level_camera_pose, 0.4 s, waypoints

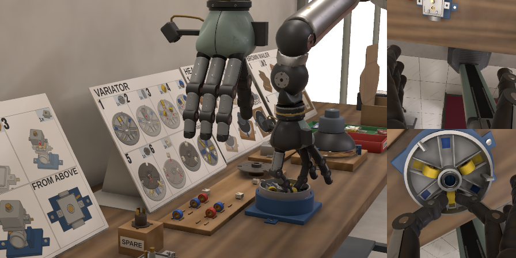R 212 383 1237, 7 100 4, 85 -8 53, 8, tips 0 -13 145, 23 83 143, 0 12 146, -23 83 143. L 48 157 820, 0 100 0, 42 0 91, 126, tips 0 76 145, 23 -74 147, 0 -74 147, -23 -74 147. Base. Camera 1309, 0 21 98, 100 0 0
R553596559507600504585492553008t500500500i500500500m500500500r500500500 L512539455500600500542500591126t500500500i500500500m500500500r500500500 B500500500

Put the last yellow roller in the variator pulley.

R553596559507600504585492553000t500505498m500492497
